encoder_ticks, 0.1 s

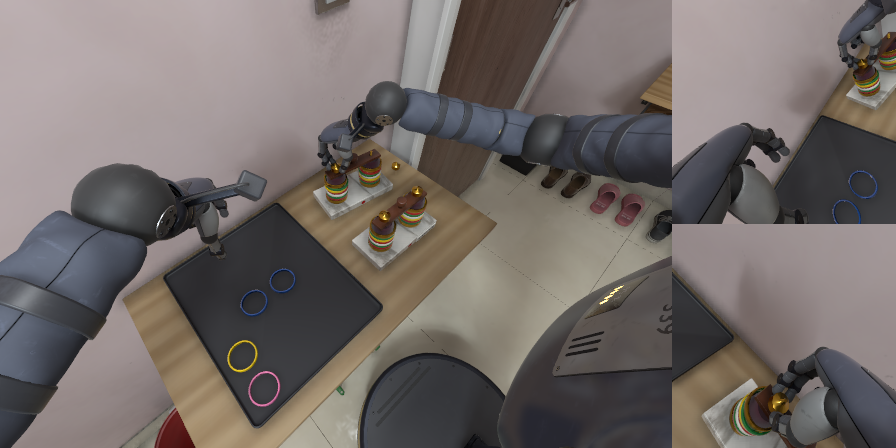R joints 48 27 -51 91 32 -73 33, 622 -112 131, 0 0 -100, 97 24 0, 16, tips 14 31 124, 24 62 125, 6 61 125, -10 41 57, -22 41 52. L joints 91 59 -93 114 70 -57 36, 539 199 253, 0 0 -100, -90 43 0, 64, tips 15 -7 124, 24 -86 126, 6 -86 126, -10 -40 66, -21 -38 59. Torso joints 751. Base. Camera 209 222 645, 45 -35 -82, -65 -76 -3
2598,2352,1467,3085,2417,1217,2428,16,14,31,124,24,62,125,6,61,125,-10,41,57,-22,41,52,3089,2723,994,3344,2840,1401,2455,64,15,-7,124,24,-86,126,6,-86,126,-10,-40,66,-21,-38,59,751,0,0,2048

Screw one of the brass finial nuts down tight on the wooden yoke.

2588,2278,1471,3077,2240,1058,2690,1,17,45,120,22,55,123,6,57,123,-10,43,56,-21,41,51,3089,2723,994,3343,2840,1402,2454,64,14,-7,124,23,-86,126,6,-86,126,-10,-40,65,-20,-39,58,751,0,0,2048
